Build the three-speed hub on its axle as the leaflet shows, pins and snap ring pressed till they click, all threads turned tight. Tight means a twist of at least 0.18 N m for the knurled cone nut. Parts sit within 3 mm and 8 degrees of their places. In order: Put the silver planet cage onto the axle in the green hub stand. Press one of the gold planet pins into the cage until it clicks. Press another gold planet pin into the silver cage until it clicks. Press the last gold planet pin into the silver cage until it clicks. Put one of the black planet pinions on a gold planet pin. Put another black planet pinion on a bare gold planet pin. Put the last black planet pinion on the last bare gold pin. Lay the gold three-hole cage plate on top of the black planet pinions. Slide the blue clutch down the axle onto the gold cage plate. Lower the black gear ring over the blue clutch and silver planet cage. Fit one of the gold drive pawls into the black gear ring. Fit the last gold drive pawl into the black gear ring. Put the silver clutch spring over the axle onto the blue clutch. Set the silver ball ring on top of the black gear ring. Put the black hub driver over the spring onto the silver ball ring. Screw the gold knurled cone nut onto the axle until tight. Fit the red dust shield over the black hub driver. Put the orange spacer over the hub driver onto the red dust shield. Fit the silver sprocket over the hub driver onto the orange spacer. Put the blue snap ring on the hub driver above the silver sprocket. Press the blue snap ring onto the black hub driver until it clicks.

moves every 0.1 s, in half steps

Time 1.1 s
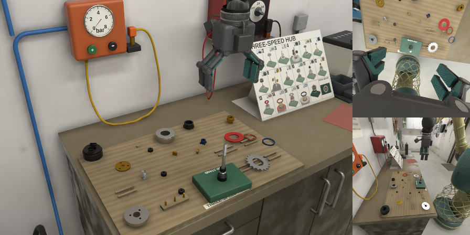C530 R531582434500600500592500538112e640487400

hold
B500500504
B500500515
B500500530
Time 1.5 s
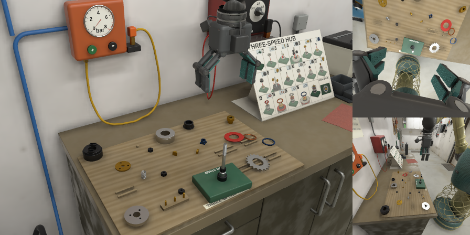C530 R527581432499600500591501541112e638487400

R495500497 B500500544
B500500556
R497500497 B500500565
B500500570
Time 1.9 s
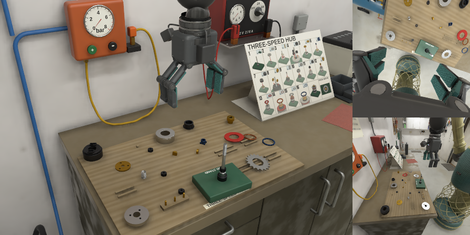C530 R505582413499600500583500556112e621487402

B500500572
B500500570
B500500565
B500500558
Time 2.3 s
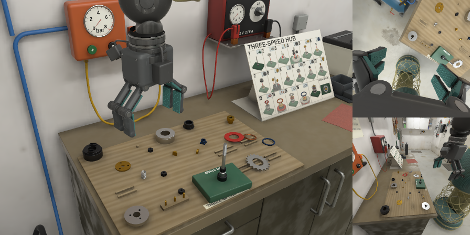C530 R484582388500600500570500572112e600487401

B500500547
B500500533
R502500501 B500500518
R503500503
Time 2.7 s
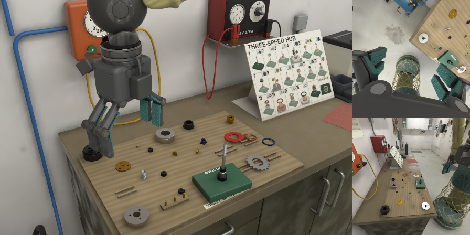C530 R477582377500600500563500578112e589486399

hold
R501498502
hold
hold
hold
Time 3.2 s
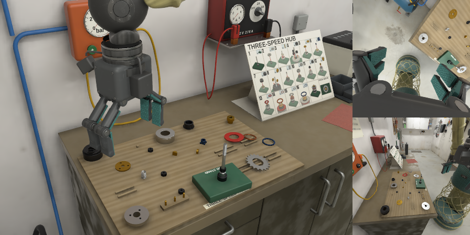C530 R477581377499600500563500577112e589487399

hold
R500502500
R500506500499498498500e496508516
R501512502e491516529
R500516506499496496500e488522539
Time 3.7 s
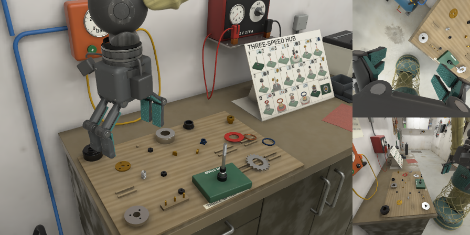C530 R477583377500600500563500578112e588488402

R500520508499496496500e486528547
R498522509499496498500e484536556
R499526511499494496500e483542560
R498526515499494496500e482548565
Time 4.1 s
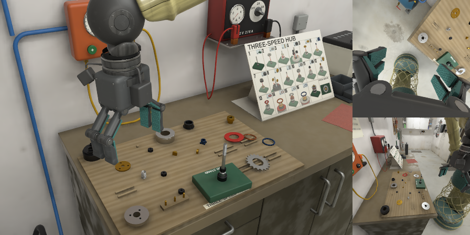C530 R477587379503600500560499580112e585496414

R497526519499496498500e484554571
R496526524500496500500e486558572
R497528526e486562572
R493528529e488566570
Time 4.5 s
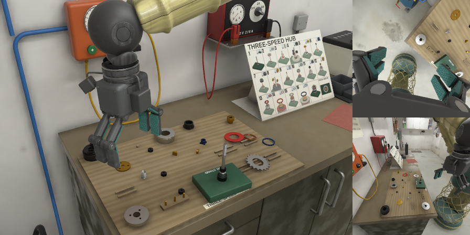C530 R476593385504600499557498582112e582508429

R494526533e491566567
R495524535499500502500e496566563
R495522535499502504500e499562558
R497522534e499560550
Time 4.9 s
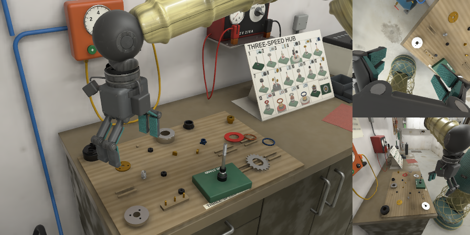C530 R475599392502600499558500582112e581522443

R496520530502502501500e499554544
R495516526503504503500e502546537
R498512523501504504500e503536528
R499510519e504528522
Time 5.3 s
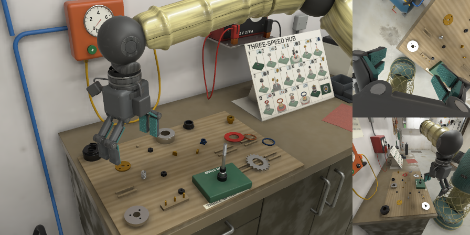C530 R474602398500600500560500580112e581532451

R499506513e502520514
R499504504500502500500e500510506
R500502500
hold
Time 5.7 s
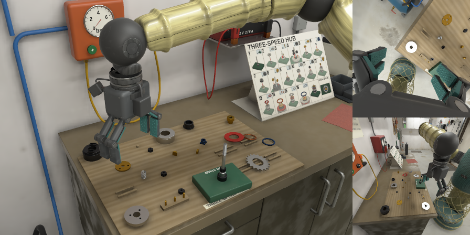C530 R474604400500600500561500580112e582535453

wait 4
R499498498
hold
hold
R499500498
hold
R499502498500500500463
R500520500
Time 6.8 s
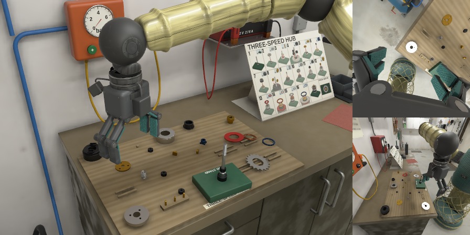C530 R474604400500600500561500580111e581535453

R500542500
R500556500e490524509
R500560500e490528511
R500560500e490526509
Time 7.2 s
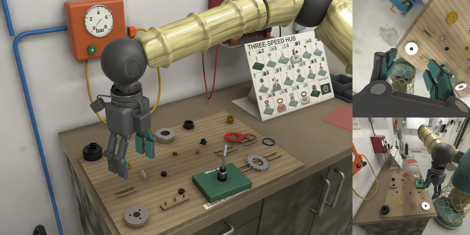C530 R474615400500600500560500580075e580539454

R499560498e489524507
R499560498e489524507
R500562500e488526508
R502560499e488526508
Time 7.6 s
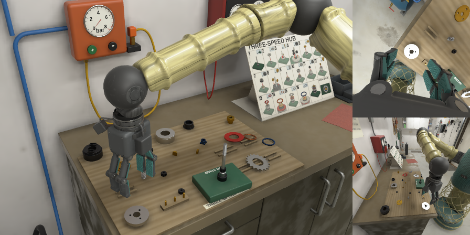C530 R474626400500600500561500580075e577545456

R502560499502498501500e489526507
R500560500e487528506
R498558499
R499554498
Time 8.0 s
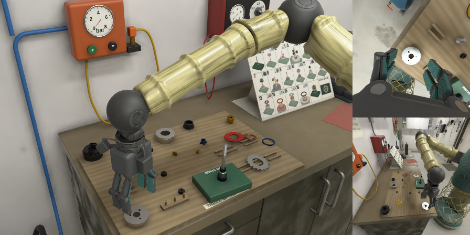C530 R474640400500600501560499580075e574550457

R501546498
R502528499
R500512500e499512504
R500504500
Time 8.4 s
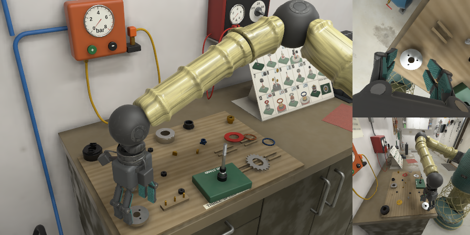C530 R474648400500600501560499580075e573553457

hold
hold
R499512498498502501500
R500524500
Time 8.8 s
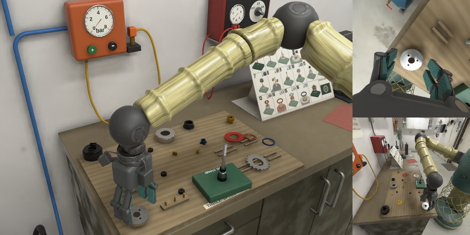C530 R474649400500600500560500580075e572554457

R501528502
R500524500
R499514498
hold
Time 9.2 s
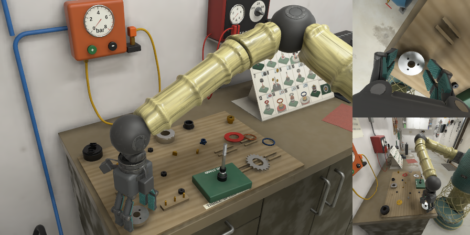C530 R474654400500600500561500580075e571556457

R500500500
R502500499500500500460
R500500500500500500460
R500500500500500500460
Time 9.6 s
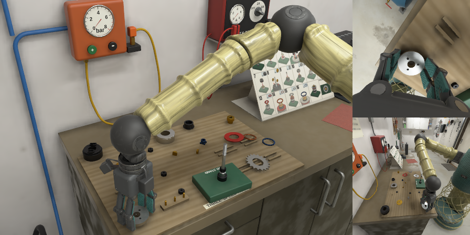C530 R474654400500600500561500580059e571556457

R499500498500500500490
R499500498500500500490
R500500500500500500490
R500500500e501508504
hold
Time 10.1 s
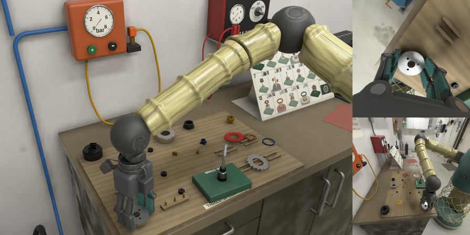C530 R474654400500600500561500580059e572557458

hold
hold
hold
R507472504500496500500
R518444512500492500500e532474510
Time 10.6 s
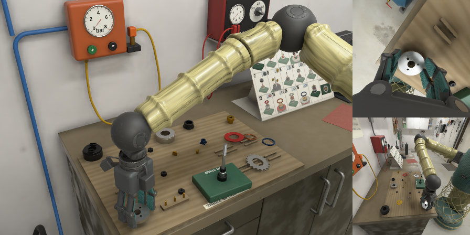C530 R475651401500600500559500581059e573556458

R535426522500484500500e553472521
R551426530500476500500e567474527
R564432539499470498500e581478532
R572436545499466498500e590482534
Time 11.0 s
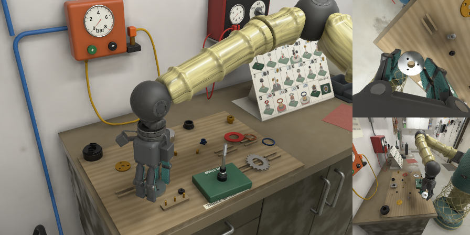C530 R487636408500600500543500591059e587550463

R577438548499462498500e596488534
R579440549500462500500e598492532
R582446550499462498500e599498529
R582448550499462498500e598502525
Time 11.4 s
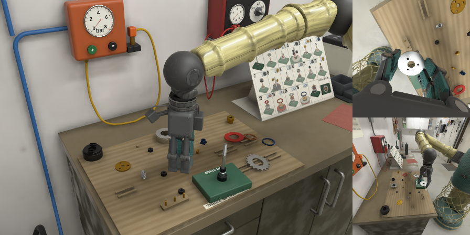C530 R502625417499600499519501598059e609549470

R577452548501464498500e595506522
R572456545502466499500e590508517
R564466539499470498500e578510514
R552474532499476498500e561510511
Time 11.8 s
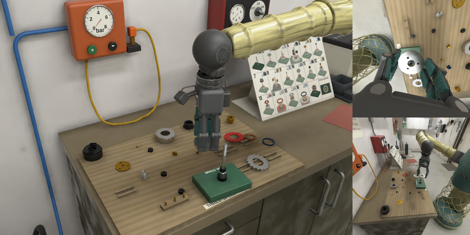C530 R520615428499600499491501600053e628551474

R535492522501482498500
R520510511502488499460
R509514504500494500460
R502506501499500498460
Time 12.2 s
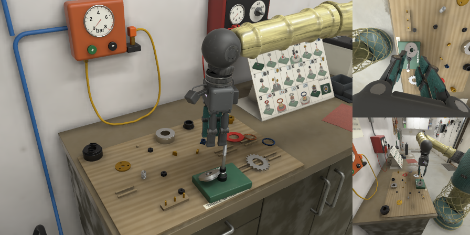C530 R524617430499600500484500599021e635553476

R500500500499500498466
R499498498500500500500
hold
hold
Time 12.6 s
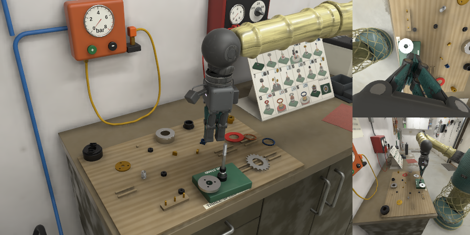C530 R524616430500600500484500599000e635553475

R500500500500500500540
R499500498500500500540
R499500498500500500540
R499500498500500500540
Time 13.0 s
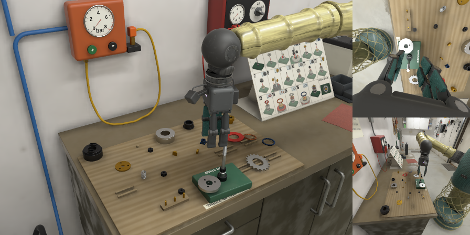C530 R524617430500600499484501599046e635553476

R500500500500500500538
hold
hold
hold
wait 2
